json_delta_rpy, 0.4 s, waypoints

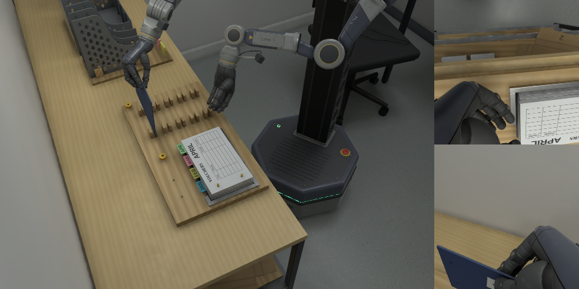R 644 -364 994, 33 37 -87, 84 -54 8, 0, tips 15 38 124, 20 50 125, 5 51 123, -13 49 121, -27 50 109. L 512 -171 887, 95 5 -31, 31 3 95, 22, tips 15 -28 125, 21 -65 125, 4 -65 125, -13 -66 122, -27 -68 109. Base. Camera 1349 390 1843, -54 -37 -75, -53 85 -3

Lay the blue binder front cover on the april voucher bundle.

{"right": {"position": {"x": 7.8, "y": 70.5, "z": 33.0}, "rotation": {"roll": 24.8, "pitch": 6.8, "yaw": 3.9}, "thumb": {"thumb_x": 2.5, "thumb_y": 24.1, "thumb_z": -10.1}, "index": {"index_x": 0.0, "index_y": -8.8, "index_z": -4.0}, "middle": {"middle_x": 0.1, "middle_y": -1.7, "middle_z": -0.9}, "ring": {"ring_x": 0.5, "ring_y": -2.8, "ring_z": -1.3}, "little": {"little_x": -0.6, "little_y": -0.9, "little_z": 0.4}}, "left": {"position": {"x": -0.7, "y": 33.1, "z": 20.3}, "rotation": {"roll": 1.8, "pitch": -23.0, "yaw": -13.2}, "grip": 0.32, "thumb": {"thumb_x": 0.0, "thumb_y": 4.9, "thumb_z": 0.0}, "index": {"index_x": 0.0, "index_y": -4.9, "index_z": 0.0}, "middle": {"middle_x": 0.0, "middle_y": -4.9, "middle_z": 0.0}, "ring": {"ring_x": 0.0, "ring_y": -4.8, "ring_z": 0.0}, "little": {"little_x": 0.0, "little_y": -4.8, "little_z": 0.0}}, "base": {"forward": 0.1, "left": 0.1, "turn_left": 0.0}}
